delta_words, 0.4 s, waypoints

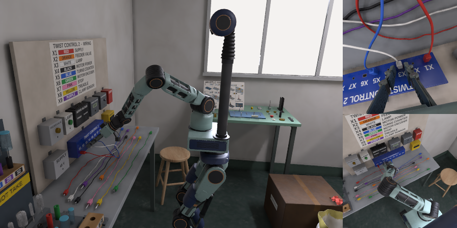R -474 649 1419, -75 65 10, -13 0 -99, 27. Base. Camera 744, 1 30 95, 100 -2 0

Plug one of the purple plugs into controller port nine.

R right 8 up 6 near 2 tipleft 1 close 1 B500500500
